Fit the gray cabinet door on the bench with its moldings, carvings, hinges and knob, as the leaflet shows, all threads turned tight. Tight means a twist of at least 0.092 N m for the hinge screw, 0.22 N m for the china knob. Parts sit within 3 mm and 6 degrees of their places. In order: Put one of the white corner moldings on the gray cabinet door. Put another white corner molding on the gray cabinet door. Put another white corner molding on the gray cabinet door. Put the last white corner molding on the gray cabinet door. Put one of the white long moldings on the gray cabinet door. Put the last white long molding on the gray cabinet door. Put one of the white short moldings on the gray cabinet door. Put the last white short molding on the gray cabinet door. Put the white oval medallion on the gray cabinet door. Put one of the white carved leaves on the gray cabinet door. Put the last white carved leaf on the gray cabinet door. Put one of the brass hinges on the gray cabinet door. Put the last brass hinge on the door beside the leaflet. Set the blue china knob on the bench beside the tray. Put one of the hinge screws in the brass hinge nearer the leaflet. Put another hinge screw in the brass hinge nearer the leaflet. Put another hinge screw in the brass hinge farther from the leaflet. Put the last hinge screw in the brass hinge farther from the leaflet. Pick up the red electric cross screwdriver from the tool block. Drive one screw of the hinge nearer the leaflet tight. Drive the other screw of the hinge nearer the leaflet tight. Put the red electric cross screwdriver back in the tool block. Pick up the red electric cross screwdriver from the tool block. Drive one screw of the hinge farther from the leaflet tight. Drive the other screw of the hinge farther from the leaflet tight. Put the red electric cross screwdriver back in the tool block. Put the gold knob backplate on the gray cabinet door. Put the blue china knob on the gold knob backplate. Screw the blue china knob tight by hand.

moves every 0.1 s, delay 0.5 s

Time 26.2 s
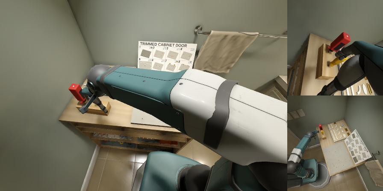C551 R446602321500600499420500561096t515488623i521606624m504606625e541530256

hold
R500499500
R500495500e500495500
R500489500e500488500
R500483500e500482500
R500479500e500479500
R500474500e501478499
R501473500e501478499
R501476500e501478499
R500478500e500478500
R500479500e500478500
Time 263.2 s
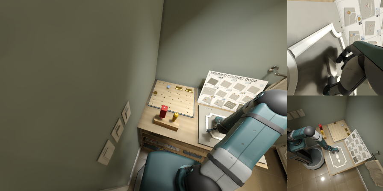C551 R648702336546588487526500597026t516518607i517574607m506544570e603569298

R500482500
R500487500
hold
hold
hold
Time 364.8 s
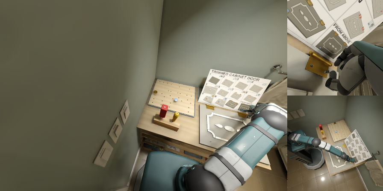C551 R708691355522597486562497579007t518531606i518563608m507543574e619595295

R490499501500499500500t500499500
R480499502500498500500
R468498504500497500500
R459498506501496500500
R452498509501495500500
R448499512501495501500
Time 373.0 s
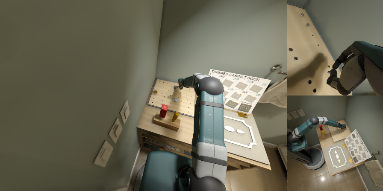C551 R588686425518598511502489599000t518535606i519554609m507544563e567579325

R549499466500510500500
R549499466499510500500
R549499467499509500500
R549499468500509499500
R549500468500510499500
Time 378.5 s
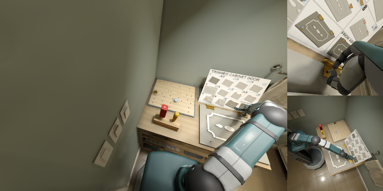C551 R699694358515598490566498575000t518535607i519554608m507545563e616591297

hold
R501501500
R500501500
R500502500
hold
hold
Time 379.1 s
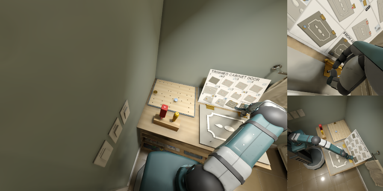C551 R699694358515598488565499576000t518535607i519554608m507545563e616592297

hold
R500500500
R500501500
hold
R500501500
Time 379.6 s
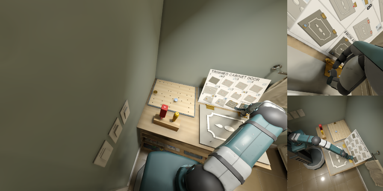C551 R699695358515598488565499576000t518535606i519554608m507545563e616592297

R500502500
hold
R500501500
hold
Ri501495497
Rt500505498i500497499
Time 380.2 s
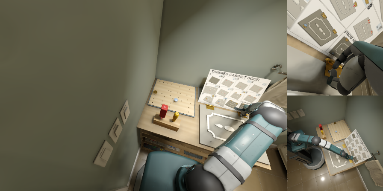C551 R699695358515598488565499576000t518535607i519553608m507545563e616593297

Rt500503498i500499499
Rt500501500i500499500
Rt500499500i500501500
Rt500497500i500503500
Rt500494500i499506500
Rt500496500i499509500m500499505
Rt500499500m500500506
Rm500500506
Rm500500506
hold
R500499500m499499504
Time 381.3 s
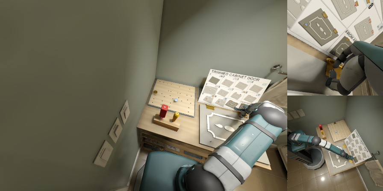C551 R699695358515598489565499576006t518530607i518557608m507545563e616593297

R500497500
R500495500
R500491500
R500488499
R499486499
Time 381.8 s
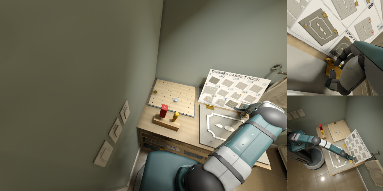C551 R699695358515598489565499576008t518530607i518563608m507544573e616593297

R498486499
R499489499
hold
hold
hold
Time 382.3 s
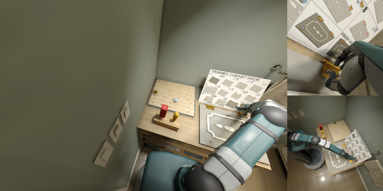C551 R699691358515598489565499576008t518530607i518563608m506543574e616590297

R491500501
R480499502501498500500
R468498504501497499500
R460498505501496499500
R452498508501495500500
R448498512501494500500
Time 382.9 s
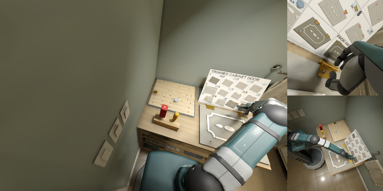C551 R698688357515598488565499576008t518530607i518563608m506543574e615587296

R447499515501493500500
R448500517501493500500
R448500519502493500500
R448500521502492500500
R448500523502492500500
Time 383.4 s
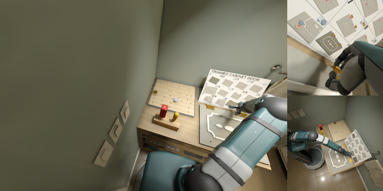C551 R679687360517598492560497580008t518530607i518563608m506543574e606574298

R449500524502492501500
R450501525502492501500
R451501526501491500500
R451500528502491500500
R451501529502491500500
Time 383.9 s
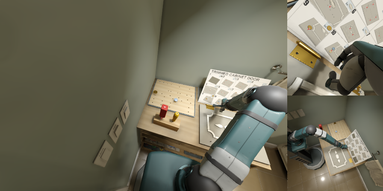C551 R652687370518598497548494587008t518530607i518563608m506543574e595567303

R452501530502491501500
R453501531502491501500
R453501531502491501500
R454502532502491501500
R455502533502492501500
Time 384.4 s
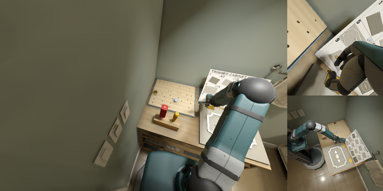C551 R629687382518598502535491593008t518530607i518563608m506543574e586566308

R455501535502492501500
R456501535502492501500
R457501536502492501500
R458502537502493501500
R459502538502493501500
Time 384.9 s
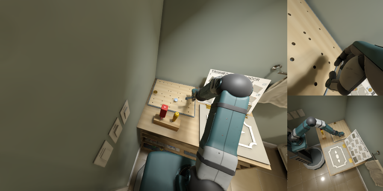C551 R606688398517598508520489597008t518530607i518563608m506543574e576568316

R461502539502493501500
R462502540502494501500
R463502541502494501500
R465502541502495501500
R469502539502495500500
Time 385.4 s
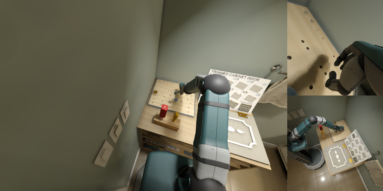C551 R583689416514598513507486599008t518530607i518563608m506543574e566575323

R474502535501496500500
R481501528501497500500
R486501522
R490500517501499500500
R491500513501499500500
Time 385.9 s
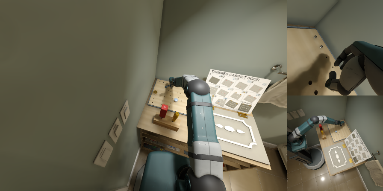C551 R563690440511598517496484599008t518530607i518563608m506543574e556593332

R495500508
R498500503
hold
hold
R499509503500500500500
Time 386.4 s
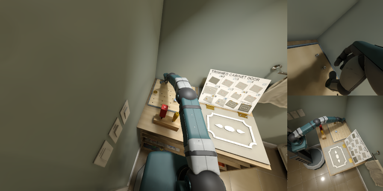C551 R555690452510598518491483598008t518530607i518563608m506543574e553607334

R499517506
R499519504
R499515501
R500509500
R500505500
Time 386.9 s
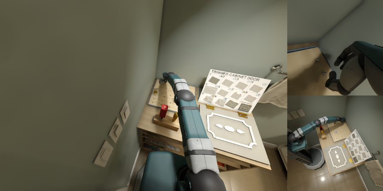C551 R553691454510598519491482598008t518530607i518563608m506543574e552610334

hold
R500501500
hold
hold
Rt500505500i500495500
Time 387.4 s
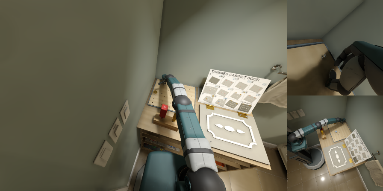C551 R553698455510598518491483598008t518530607i518563608m506543574e552622334

R500499500
Ri500495500
Rt500502500i501494500
Ri501494500
Rt500502500i501494500
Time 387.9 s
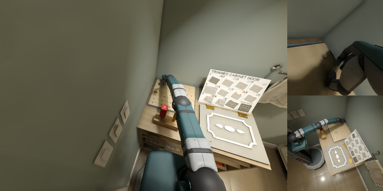C551 R553699455510598518491482598008t518530607i518563608m506543574e552623334

Rt500498499i500499499
Rt500501498i500498498m500500499
Rt501502497i501497497m501500497
hold
Rt501504499m500500497
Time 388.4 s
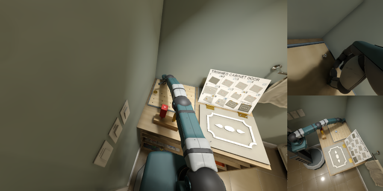C551 R553699455510598519491482598000t518535607i519556609m506543574e552623334

Rt500503499i500496499m500500497
Rt500502500i500497500m500500497
Ri500498499m500500497
R500499500t500503499i500497498
R500496500m500501498
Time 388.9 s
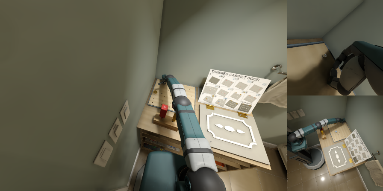C551 R553699455510598518491482598000t518535605i519554608m507543571e552623334

R500493500m500501498
R500490500
R501486500
R502482498
R511480491500501500500
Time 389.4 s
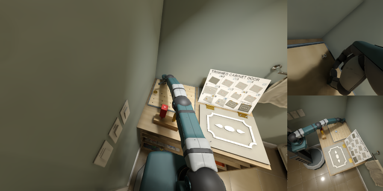C551 R553698455510598518491483598000t518535606i519554608m506544567e552622334

R522482481500503500500
R533486472500505500500
R540491467499506500500
R542495465499507500500
R543497465499507500500t501504498i501496498m500500499
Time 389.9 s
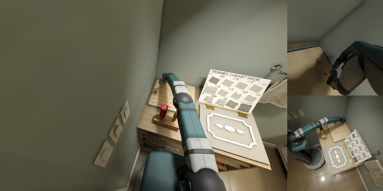C551 R553692455510598519491482598000t517535606i519554608m507544566e552615334

R543497465499507500500t501505498m500500498
R543497464499507500500t501505497i501495497
R543498464500508500500t501506497i501494497
R543499465500508500500m500501499
R544499465499508500500i501495497
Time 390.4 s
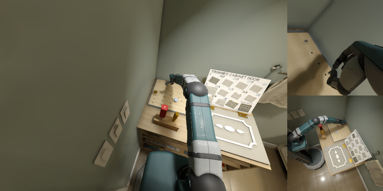C551 R570686441511598518499482598000t517535606i519554608m507544566e559590330

R544499464499508500500i501494496
R544499464499508500500i501495497
R544499465500509500500t501505498
R544500465500509500500t500503499i500497499
R544500464500509500500m500499501
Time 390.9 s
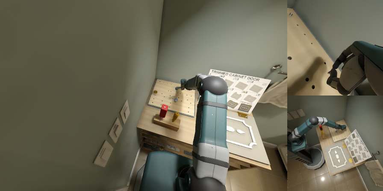C551 R594685421514598516514482597000t518535606i519554608m507545563e571576322

R544501464499509500500m500499502
R544501464499509500500
R544502464500509500500i501497498m500500502
R543502465500510500500
R540503467500509500500
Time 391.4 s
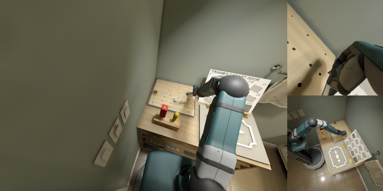C551 R614684404516598514528482594000t518535606i519554608m507545563e578570316

R536504470500508500500
R529505476500506500500
R523506482499505500500
R514509489
R507511494500501499500
